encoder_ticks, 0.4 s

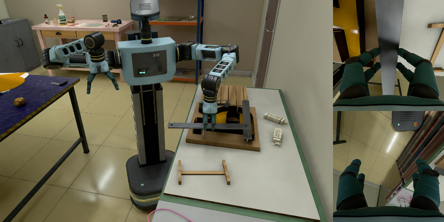R joints 129 73 -96 125 -62 109 146, 338 -270 315, 0 0 -100, 0 100 0, 112, tips 19 -66 131, 19 66 131, -19 66 131, -19 -66 131. L joints 99 42 -104 90 -83 83 28, 521 197 132, 0 0 -100, 95 -32 0, 33, tips 19 25 130, 19 -24 131, -19 -24 130, -19 25 131. Torso joints 692. Base. Camera 1443 -224 794, -84 20 -50, 25 97 -3
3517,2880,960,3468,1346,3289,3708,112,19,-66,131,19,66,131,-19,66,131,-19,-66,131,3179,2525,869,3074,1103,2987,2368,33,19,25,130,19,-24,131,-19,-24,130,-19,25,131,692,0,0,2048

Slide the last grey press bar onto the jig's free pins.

3517,2882,961,3470,1347,3289,3708,112,19,-66,131,19,66,131,-19,66,131,-19,-66,131,3189,2556,867,3122,1102,2991,2450,18,19,-4,117,19,19,105,-19,19,105,-19,-18,105,692,0,0,2048
